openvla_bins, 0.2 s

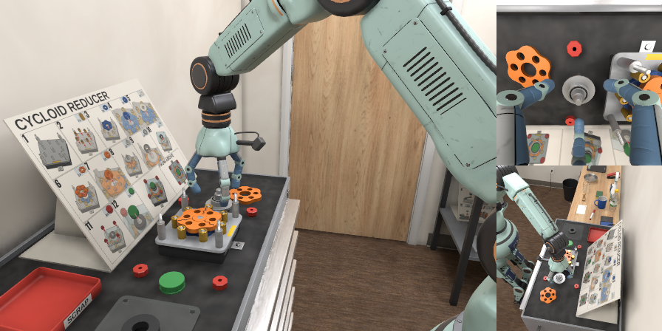R -65 55 838, 0 93 37, -69 27 -67, 85, tips 0 -50 146, 43 25 146, -44 25 146. Base. Camera 1380, 0 -93 -37

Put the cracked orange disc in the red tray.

127 111 119 128 130 129 152 128 128 128 128 128 128 128 128 128 128 128 128
